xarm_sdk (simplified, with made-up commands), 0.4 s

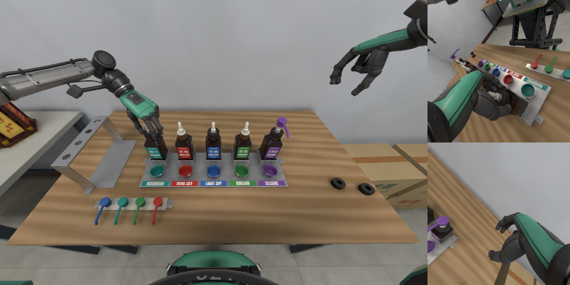R 518 -372 334, 0 0 -100, 98 20 0, 52, tips 15 13 124, 24 80 126, 6 80 126, -10 40 66, -21 39 59. L 493 225 176, -1 0 -100, 47 88 0, 45, tips 23 -17 124, 23 -77 125, 5 -76 125, -10 -43 56, -22 -42 52. Base. Head 0 41. Camera 128 0 518, 68 0 -73, 0 -100 0
right.set_servo_cartesian([518.4, -372.5, 334.1, -180.0, -0.1, 101.8])
right.set_gripper_position(461)
right.move_thumb(15.0, 13.2, 124.5)
right.move_index(23.8, 80.3, 125.6)
right.move_middle(6.2, 80.2, 125.7)
right.move_ring(-9.5, 40.5, 65.8)
right.move_little(-21.1, 38.8, 59.2)
left.set_servo_cartesian([492.8, 225.0, 176.3, -179.7, -0.3, 151.9])
left.set_gripper_position(395)
left.move_thumb(23.2, -17.1, 124.3)
left.move_index(23.5, -77.3, 125.4)
left.move_middle(5.3, -76.2, 125.3)
left.move_ring(-10.5, -42.8, 56.3)
left.move_little(-22.1, -41.7, 51.7)
base.move(0.0, 0.0, 0.0)
head.move(-0.1, 41.4)

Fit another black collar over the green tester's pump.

right.set_servo_cartesian([518.3, -372.5, 333.9, -180.0, -0.1, 101.8])
right.set_gripper_position(460)
right.move_thumb(15.1, 13.0, 124.3)
right.move_middle(6.0, 80.6, 125.8)
right.move_ring(-9.6, 40.5, 65.6)
right.move_little(-20.9, 38.8, 59.3)
left.set_servo_cartesian([493.0, 225.0, 184.0, -179.8, -0.3, 151.9])
left.set_gripper_position(463)
left.move_thumb(15.1, -13.3, 124.3)
left.move_index(23.5, -79.8, 125.4)
left.move_middle(6.3, -80.2, 125.3)
left.move_ring(-10.4, -40.8, 64.5)
left.move_little(-21.3, -39.3, 58.5)
base.move(0.1, 0.0, 0.0)
